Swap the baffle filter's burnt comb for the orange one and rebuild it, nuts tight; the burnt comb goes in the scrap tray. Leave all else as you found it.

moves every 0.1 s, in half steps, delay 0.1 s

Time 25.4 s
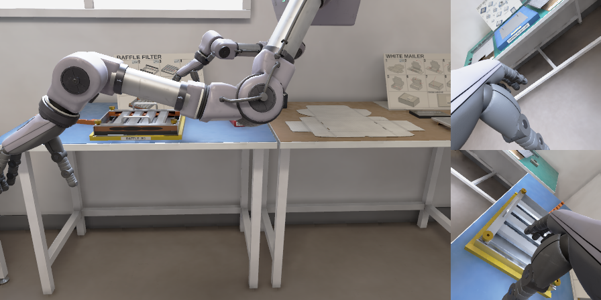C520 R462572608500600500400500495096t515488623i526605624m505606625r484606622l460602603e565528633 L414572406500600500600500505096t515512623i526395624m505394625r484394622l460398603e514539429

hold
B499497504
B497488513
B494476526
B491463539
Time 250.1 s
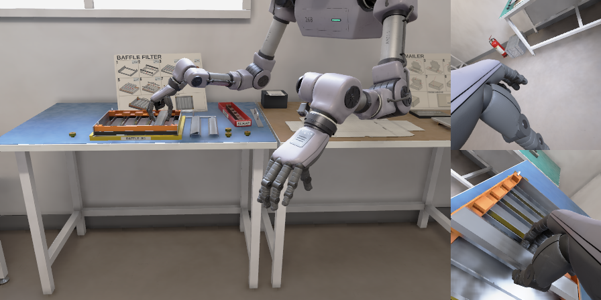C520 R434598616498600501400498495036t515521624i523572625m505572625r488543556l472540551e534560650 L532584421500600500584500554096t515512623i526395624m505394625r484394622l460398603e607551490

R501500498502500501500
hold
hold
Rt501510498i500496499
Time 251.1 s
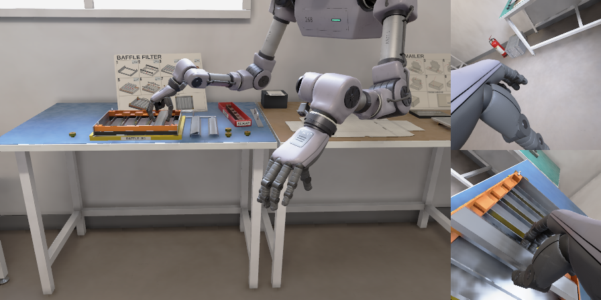C520 R434598615497600502400498495039t515520624i523573625m505573625r488543556l472540551e534560649 L531584421500600500584500554096t515512623i526395624m505394625r484394622l460398603e607551490

R497478500
R500472500
R516466502m500501500r500499504l500499503
R539462504r500499505l500499504
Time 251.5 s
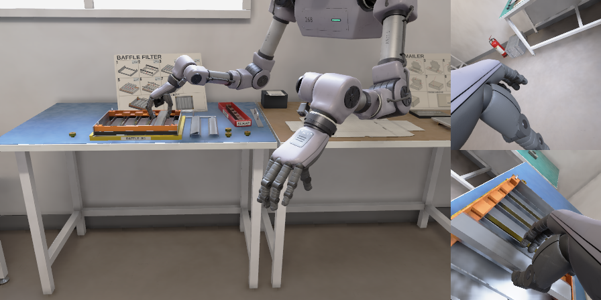C520 R434594615497600502400497495040t515519624i523574625m505574625r488543556l472540551e533560650 L531584421500600500584500554096t515512623i526395624m505394625r484394622l460398603e607551490

R570472507498500499500i500501500r500499505l500499504
R594486508r500499505l500499505
R608498509500500497500t500499500r500499505
R611502508r500499504l500499503
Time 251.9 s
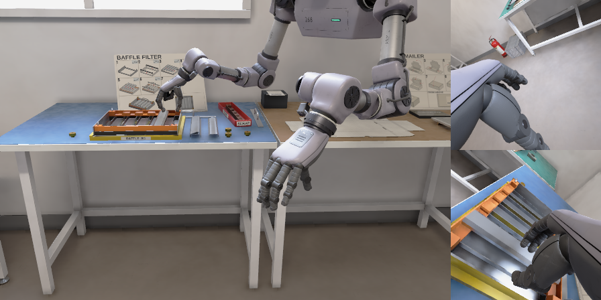C520 R447588617497600501400497495041t515519624i523575625m505575625r488541562l473538556e542561656 L531584421500600500584500554096t515512623i526395624m505394625r484394622l460398603e607551490

R611502508498500496500
R611502508
R604502508l500500501
R595504506
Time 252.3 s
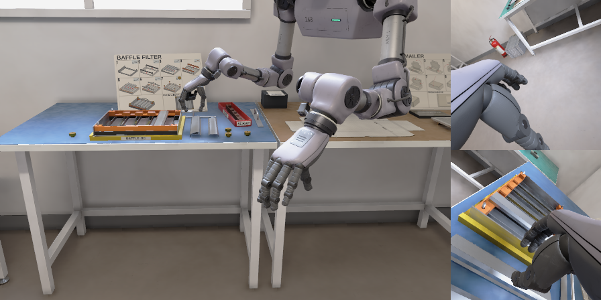C520 R470588618499600501400499495042t515518624i523575625m505575625r489540566l473538559e563561661 L531584421500600500584500554096t515512623i526395624m505394625r484394622l460398603e607551490

R569512504
R544520505
R519518502
hold
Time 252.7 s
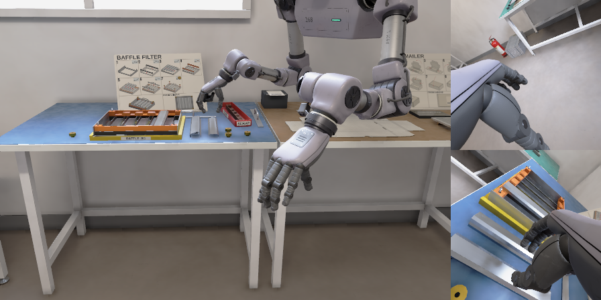C520 R486590619499600501400499495042t515518624i523575625m505575625r489540566l473538560e581559658 L532584421500600500584500554096t515512623i526395624m505394625r484394622l460398603e607551490

R500502500498500499500
hold
hold
hold
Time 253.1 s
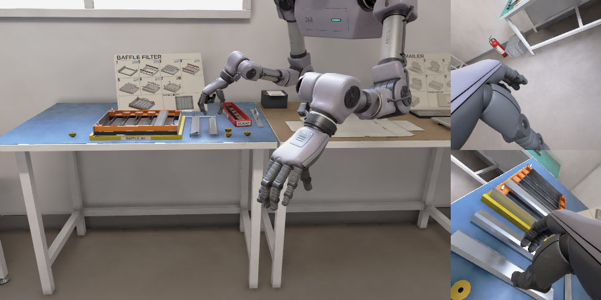C520 R486592620499600500400499495042t515518624i523575625m505575625r489540566l473538560e582559659 L531584421500600500584500554096t515512623i526395624m505394625r484394622l460398603e607551490

hold
B500501500
hold
hold
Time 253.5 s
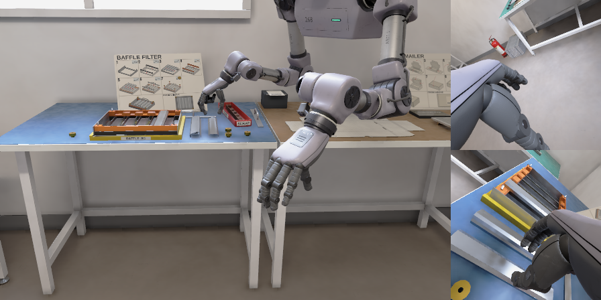C520 R486592619500600500400500495042t515518624i523575625m505575625r489540566l473538560e582559658 L531584421500600500584500554096t515512623i526395624m505394625r484394622l460398603e607551490

hold
hold
R500512500t500498500i500502500m500502500
R500526500
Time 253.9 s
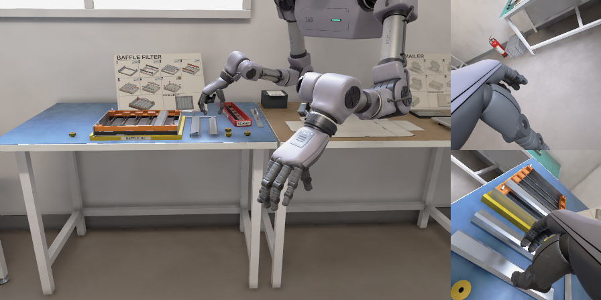C520 R486592619500600500400500495042t515518624i523575625m505575625r489540566l473538560e582559658 L532584421500600500584500554096t515512623i526395624m505394625r484394622l460398603e607551490

R502542501
R502552501
R503550500
R503540500
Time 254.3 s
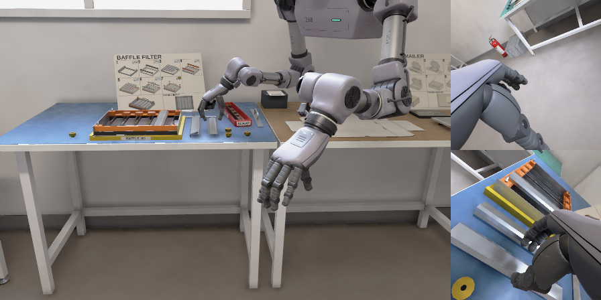C520 R487599619500600500400500495046t515516624i523577625m505577625r489540566l473538560e583559658 L532584421500600500584500554096t515512623i526395624m505394625r484394622l460398603e607551490

R500530500
R499522502
hold
R500502500
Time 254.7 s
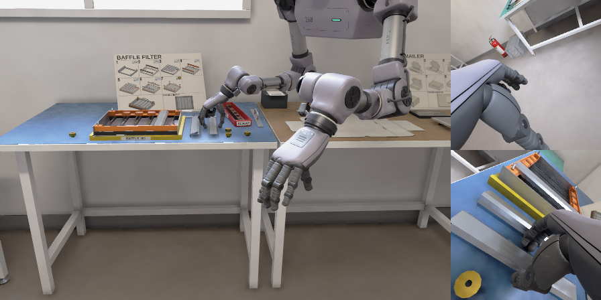C520 R487607619500600500400500495046t515516624i523577625m505577625r489540566l473538560e584559657 L532584421500600500584500554096t515512623i526395624m505394625r484394622l460398603e607551490

Rm500501500
hold
Rt500502500i500499500m500499500
Rt500505500i500496500m500496500
hold
Ri500496500m500495500
R500502500t500505500i500496500m500496500
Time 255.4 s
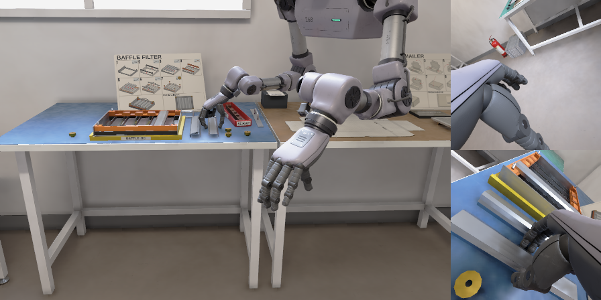C520 R487607619500600500400500495041t515517624i523573625m505573625r489540566l473538560e584559657 L532584421500600500584500554096t515512623i526395624m505394625r484394622l460398603e607551490

Rm500495500
Rt500505500i500496500m500495500
Rt501501500i500501500m500499500
Rt501506499i500499500m500498499l500500499
Rt501511498i500497499m500497498r500500497l500500497
Rt501514498i500495499m500495498
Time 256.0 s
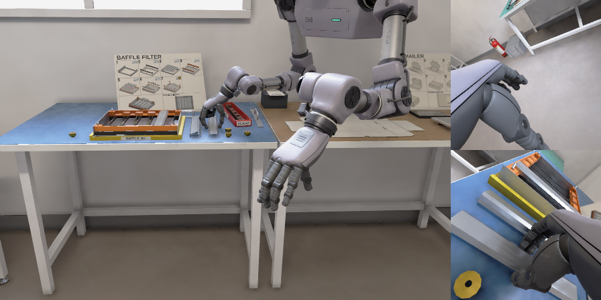C520 R487607619500600500400500495038t515518624i523571625m505570625r489540566l473538559e584559657 L532584421500600500584500554096t515512623i526395624m505394625r484394622l460398603e607551490

R500494500r500500497
R498482499i500495499m500494499r500500497l500500498
R497462500l500500498
R494448501r500500497l500500498
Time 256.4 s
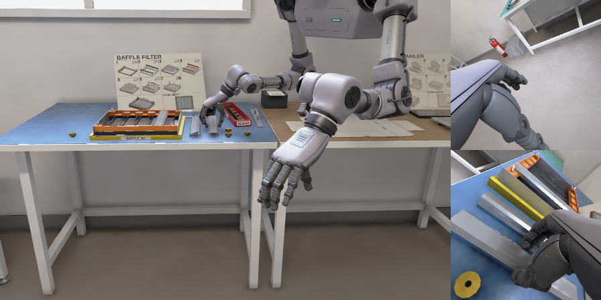C520 R487604619500600500400500495036t515520624i523570625m505570625r489540561l473538556e584559657 L532584420500600500584500554096t515512623i526395624m505394625r484394622l460398603e607551490

R478434499r500501497l500500498
R458426496498500499500
R432434494r500501497l500501498
R415448494497500500500
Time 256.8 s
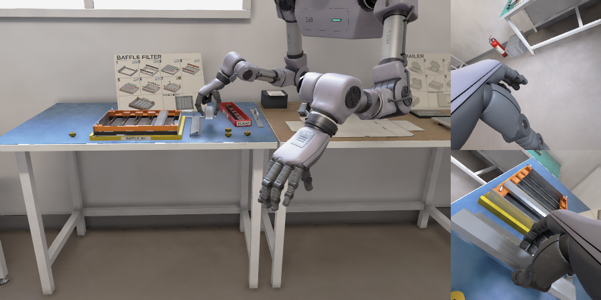C520 R481590619500600499400500495036t515520624i523570625m505570625r488541558l473538554e577560660 L532584420500600500584500554096t515512623i526395624m505394625r484394622l460398603e607551490

R405466494497500500500
R400478493496500499500r500501499l500501498
R399488492
R396492492497500500500
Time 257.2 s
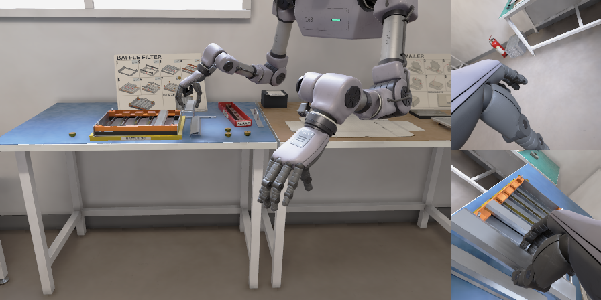C520 R461584618501600497400500495036t515520624i523570625m505570625r488542556l473539552e553559665 L532584421500600500584500554096t515512623i526395624m505394625r484394622l460398603e607551490

R397496490
R399498492497500500500
R399500492
R399502492498500503500
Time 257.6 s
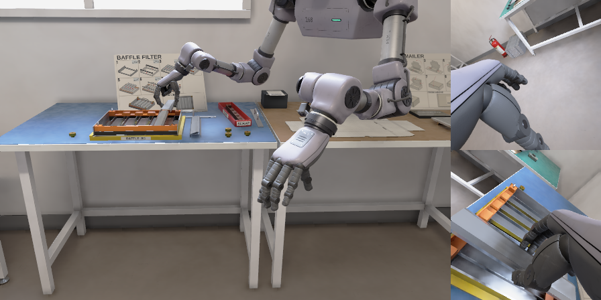C520 R439583616501600495400501495036t515520624i523570625m505570625r488543556l472539551e534557660 L532584420500600500584500554096t515512623i526395624m505394625r484394622l460398603e607551490

R410512493498500503500
R430524493
R459532494
R482532497
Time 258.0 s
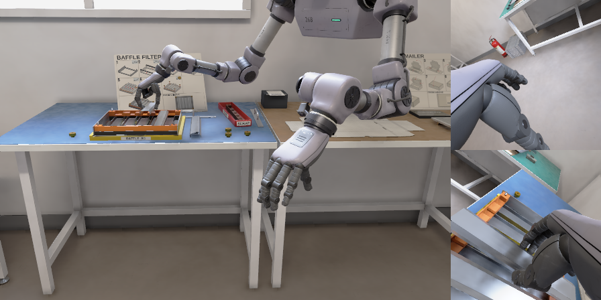C520 R422586615501600493400501495036t515520624i523570625m505570625r488543556l472539551e521554651 L531584421500600500584500554096t515512623i526395624m505394625r484394622l460398603e607551490

R498522499
hold
hold
hold
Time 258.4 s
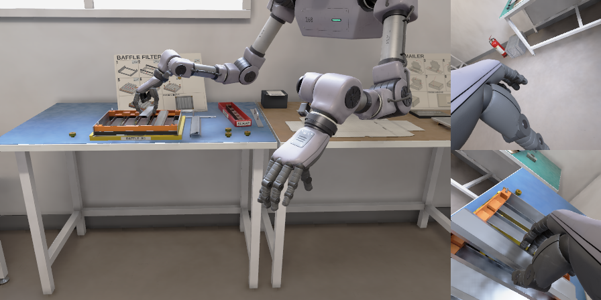C520 R421590614500600493400500495036t515520624i523570625m505570625r488543556l472539551e521555648 L532584421500600500584500554096t515512623i526395624m505394625r484394622l460398603e607551490

R500502500
R497504500503500502500
R497508500
R498508499
R500510500
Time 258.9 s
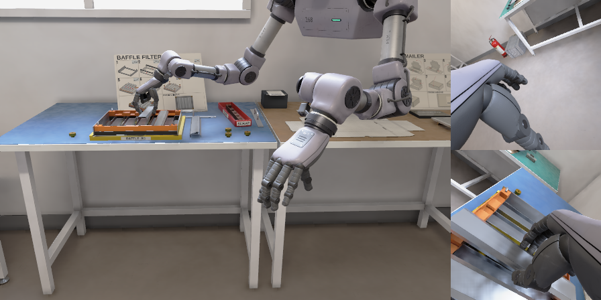C520 R420591614499600495400499495036t515520624i523570625m505570625r488543556l472539551e521555647 L532584420500600500584500554096t515512623i526395624m505394625r484394622l460398603e607551490

R500512500
R502512501
R500510503
R499510504502500501500
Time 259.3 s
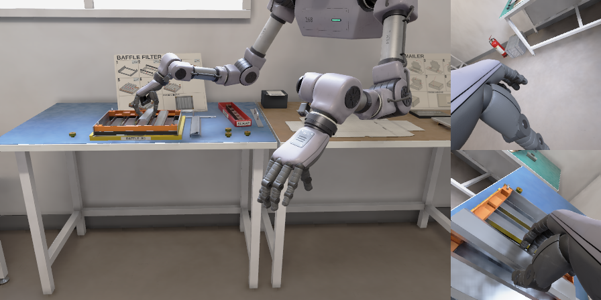C520 R420593614499600495400499495036t515520624i523570625m505570625r488543556l472539551e521555647 L532584420500600500584500554096t515512623i526395624m505394625r484394622l460398603e607551490

R498510506
R500510503503500500500
R500510500506500499500
R500510497508500499500
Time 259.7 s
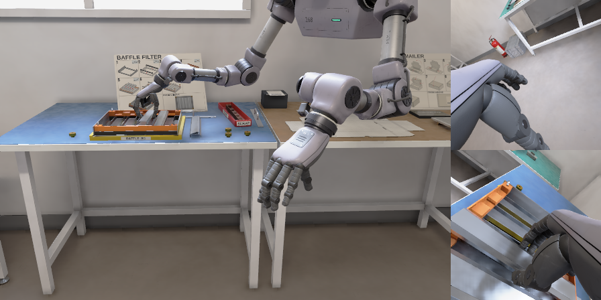C520 R420595615499600496400499495036t515520624i523570625m505570625r488543556l472539551e522556647 L532584421500600500584500554096t515512623i526395624m505394625r484394622l460398603e607551490

R501510496510500500500
hold
R501504498
R500500500502500501500
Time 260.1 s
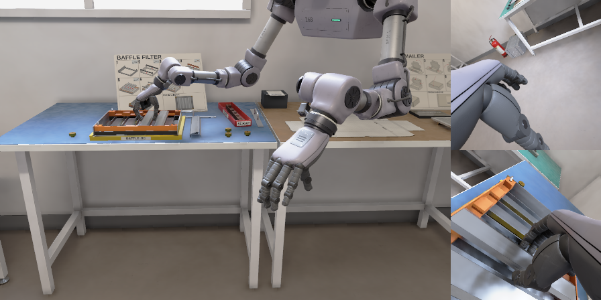C520 R420597615499600502400499495036t515520624i523570625m505570625r488543556l472539551e522556643 L532584420500600500584500554096t515512623i526395624m505394625r484394622l460398603e607551490

hold
hold
Rt500511498i500495499m500494498l500501500
Rt500505499i500498500m500497499
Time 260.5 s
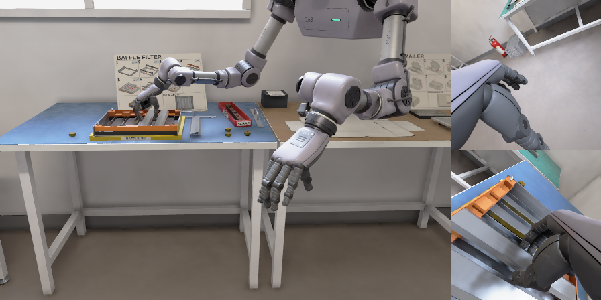C520 R421597615499600502400499495036t515520624i523570625m505570625r488543556l472539551e522557643 L532584420500600500584500554096t515512623i526395624m505394625r484394622l460398603e607551490

Rt500499500i500501500m500501500l500499500
Rl500499500
Rt500499500i500501500m500501500
Ri500501500m500501500
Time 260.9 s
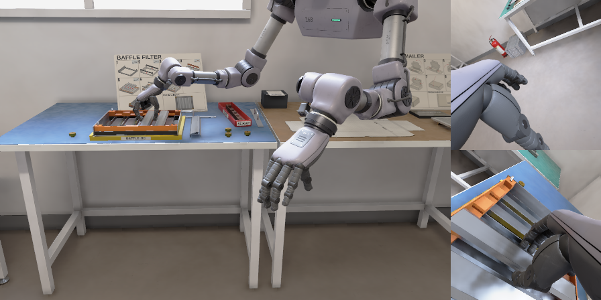C520 R420597615499600502400499495039t514518624i523572625m505572626r488543556l472539551e522557643 L532584420500600500584500554096t515512623i526395624m505394625r484394622l460398603e607551490

Rt500498500i500502500m500502500
Rt500497500
hold
R499496502
R497488500t500497500
R497478500t500497500
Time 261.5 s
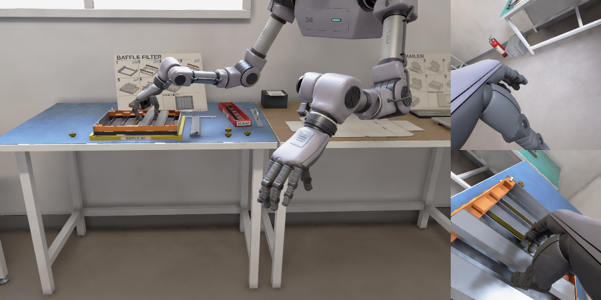C520 R420597615499600502400499495042t515517624i523574625m505574626r488543556l472539551e522556643 L532584420500600500584500554096t515512623i526395624m505394625r484394622l460398603e607551490

R500470500t501500500m500502500r500499503l500499502
R517466500t500502500i500501500r500498506l500499504
R540462503t500503500r500498508l500499506
R571472506498500499500i500501500l500499505
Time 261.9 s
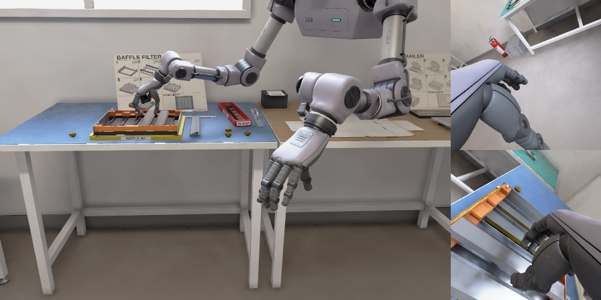C520 R422590615498600502400498495044t515516624i523574625m505576626r488541560l473538554e522556645 L531584420500600500584500554096t515512623i526395624m505394625r484394622l460398603e607551490

R594486508r500500504l500500504
R611498508r500500502
R613502510498498496500r500500502l500500502
R613506510
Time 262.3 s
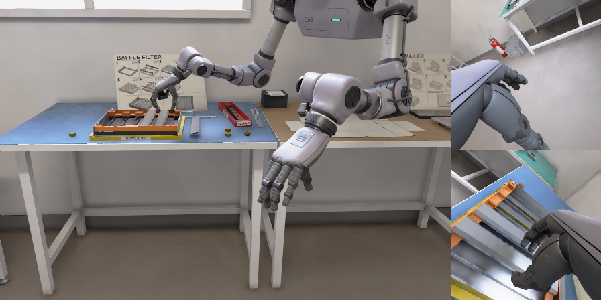C520 R442587617498600502400498495042t515518624i523575625m505576626r489540565l473538559e535559654 L532584421500600500584500554096t515512623i526395624m505394625r484394622l460398603e607551490

R607512508
R598526506498500499500
R584540505
R554544505498500499500
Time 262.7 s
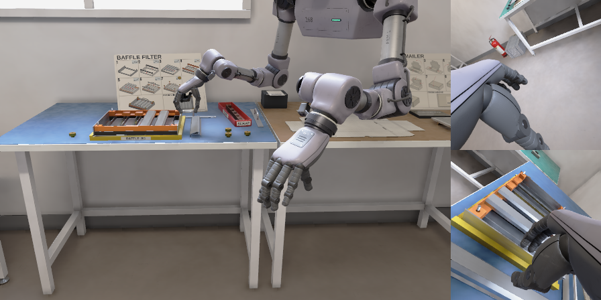C520 R464591618499600501400499494042t515518624i523575625m505576626r489540566l473537560e555561661 L532584420500600500584500554096t515512623i526395624m505394625r484394622l460398603e607551490

R526542502
R507528500
hold
hold
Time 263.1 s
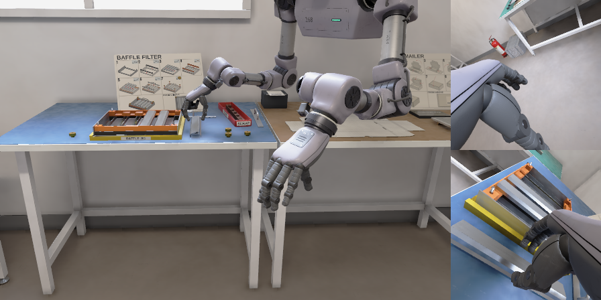C520 R469598618499600500400499494042t515518624i523575625m505576626r489540566l473537560e564561660 L532584420500600500584500554096t515512623i526395624m505394625r484394622l460398603e607551490

R500500500
Rt500499500i500501500
R497504500500500490500i500502500m500501499
R493510500501500478500
R487514498502500471500t500499500m500501500
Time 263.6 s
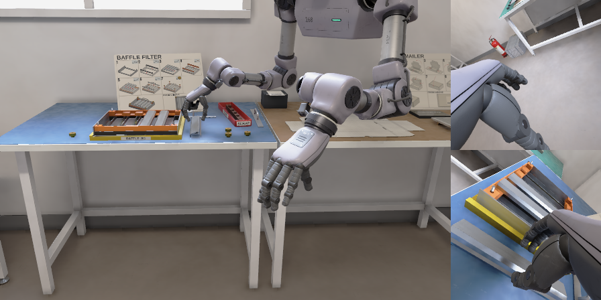C520 R470599618502600500400502494043t515518624i523576625m505576625r489540566l473537560e563561660 L532584420500600500584500554096t515512623i526395624m505394625r484394622l460398603e607551490

R487516498503500470500
R491516498502500477500
R496522499501500486500m500504500
R497528500500500490500m500508500
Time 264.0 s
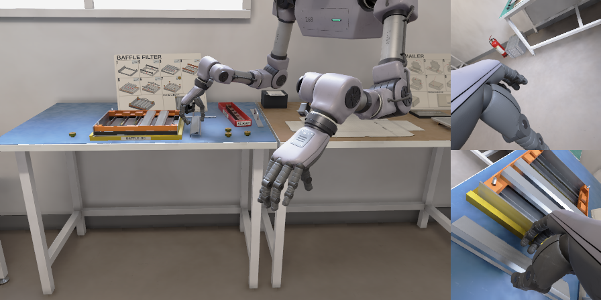C520 R468601618520598501402520495042t515517624i523577625m505571625r489540566l473537560e553561659 L532584421500600500584500554096t515512623i526395624m505394625r484394622l460398603e607551490

R497534500m500511500
R499536502m500513501
Rm500515501
Rm500517501
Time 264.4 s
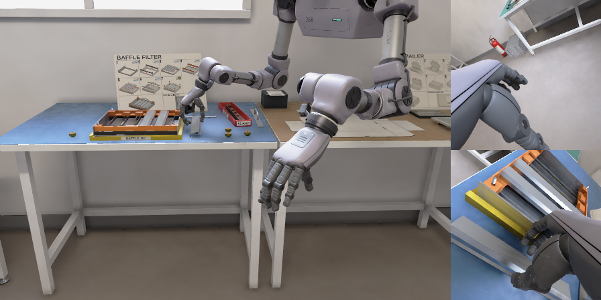C520 R468601618517599501402517495041t515517624i523577625m505569624r489540566l473537560e554562658 L532584421500600500584500554096t515512623i526395624m505394625r484394622l460398603e607551490

Rm500518501
Rt500501500i500499500
R497524500t500497500i500503500m500521500
R497514500499498482500t500494500i501506500m500525498
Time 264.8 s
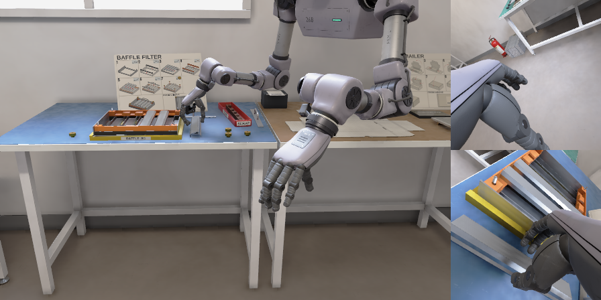C520 R468602618515599502401515495043t515517624i523577625m505572625r489540566l473537560e555562658 L532584421500600500584500554096t515512623i526395624m505394625r484394622l460398603e607551490

R499504502498498489500t500491500i501510500m500529497
R497494500498498496500t500492500m500528496
R496484499498500503500m500524496
R496478499498500513500m500518497
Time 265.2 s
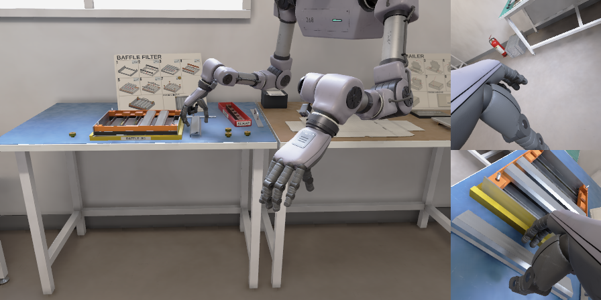C520 R471602618516599501401516494064t515509624i524586625m505589625r489540566l473537560e557562659 L533584420500600500584500554096t515512623i526395624m505394625r484394622l460398603e607551490

R498484499498500519500m500513498
R501494498498500519500m500509499
R500504500499498514500m500504500
R500514500498498509500m500500501
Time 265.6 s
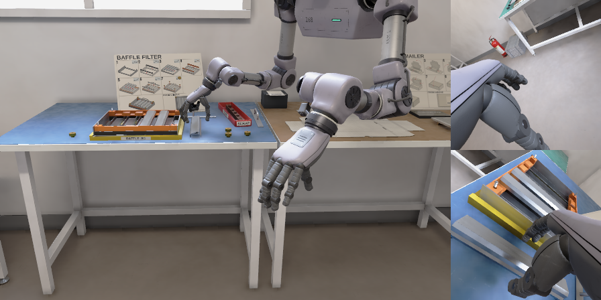C520 R471599618504600500400504495072t514506624i524587625m505600623r489540566l473537560e564561660 L532584420500600500584500554096t515512623i526395624m505394625r484394622l460398603e607551490

R500520500m500497501
R500524500m500495501
R500522500m500492501
R500520500m500491501
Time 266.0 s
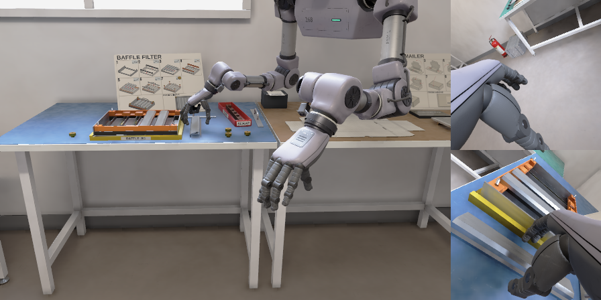C520 R471603618500600500400500494071t514506624i524587625m505597624r489540566l473537560e567561659 L532584420500600500584500554096t515512623i526395624m505394625r484394622l460398603e607551490

R500516500m500493501
R500512500m500495500
hold
Rm500498500
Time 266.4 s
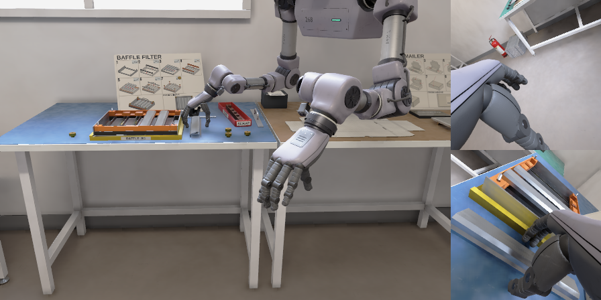C520 R470605618499600500400499494066t514506624i524587625m505587625r489540566l473537560e567561659 L531584421500600500584500554096t515512623i526395624m505394625r484394622l460398603e607551490

Rm500498501
hold
Rt501501500i500499500
R504510501t501505500i500495500m500496500
R507510500t500506500i499494500m500495500
Rt500506500i499494500
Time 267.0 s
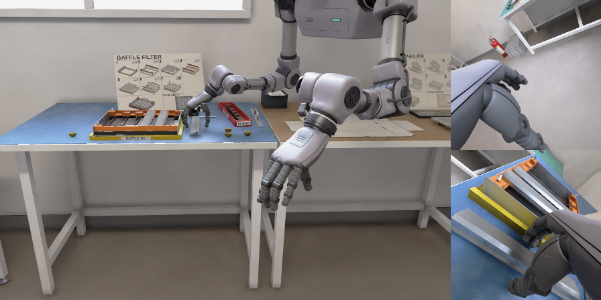C520 R470605618498600500400498494063t515508624i524585625m505586625r489540566l473537560e568561659 L531584421500600500584500554096t515512623i526395624m505394625r484394622l460398603e607551490

R507508500500500493500t500505500i499495500m500495500
R503500500501500488500t500504500i500500501m500501500
R502496501502500484500t500501500i500499500m500499500
R502496501500500483500t500504500i500498500m500498500r500500498l500500499
